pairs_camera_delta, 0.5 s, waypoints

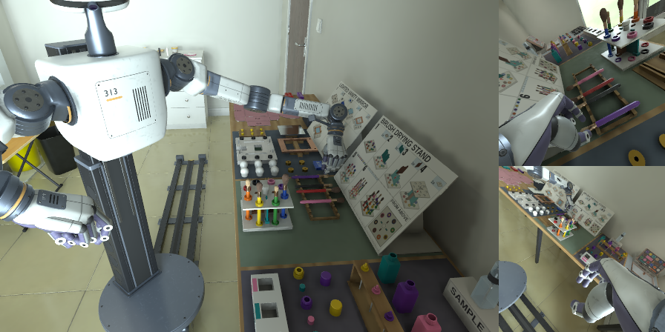R -309 135 576, -6 77 64, 93 -19 31, 33, tips 16 23 124, 24 71 125, 6 71 125, -10 40 66, -21 39 59. L 298 13 1221, -20 85 49, -7 -51 86, 8, tips 15 -31 124, 15 -64 125, 7 -43 74, -10 -40 66, -21 -39 60. Base. Camera 680, -1 -86 -51

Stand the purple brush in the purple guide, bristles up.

R: position x=+0 y=-1 z=+0 grip=+1 index index_x=+0 index_y=+0 index_z=+0 middle middle_x=+0 middle_y=+0 middle_z=+0 ring ring_x=+0 ring_y=+0 ring_z=+0 little little_x=+0 little_y=+0 little_z=+0 | L: position x=-2 y=+15 z=+6 rotation rx=+0.0 ry=+0.2 rz=-0.2 grip=-1 thumb thumb_x=+0 thumb_y=+0 thumb_z=+0 index index_x=+0 index_y=+1 index_z=+0 middle middle_x=+0 middle_y=+0 middle_z=+0 ring ring_x=+0 ring_y=+0 ring_z=+0 little little_x=+0 little_y=+0 little_z=+0 | base forward=+0 left=+0 turn_left=+0.0
